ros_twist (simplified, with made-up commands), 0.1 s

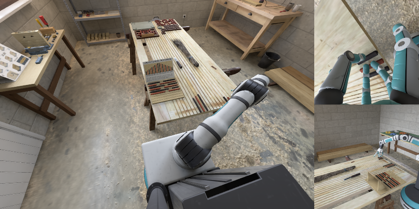R 377 -664 777, 9 -3 -100, 1 100 -3, 19, tips 0 -18 146, 94 -30 143, 11 16 147, -10 12 146, -95 -31 143. Base. Head -15 56. Camera 10 164 1539, 54 -14 -83, -26 -97 0

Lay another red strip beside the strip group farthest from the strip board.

twist: {linear: {x: 0.038, y: 0.075, z: 0.065}, angular: {x: 0.01, y: 0.04, z: -0.31}}
gripper: {position: 0.019}
thumb: {thumb_x: 0.000, thumb_y: 0.000, thumb_z: 0.000}
index: {index_x: 0.040, index_y: -0.012, index_z: -0.028}
middle: {middle_x: 0.000, middle_y: 0.000, middle_z: 0.000}
ring: {ring_x: 0.004, ring_y: 0.011, ring_z: 0.005}
little: {little_x: -0.020, little_y: -0.006, little_z: -0.018}
cmd_vel: {linear: {x: 0.000, y: 0.000}, angular: {z: 0.00}}
head: {pan: 0.00, tilt: 0.00}
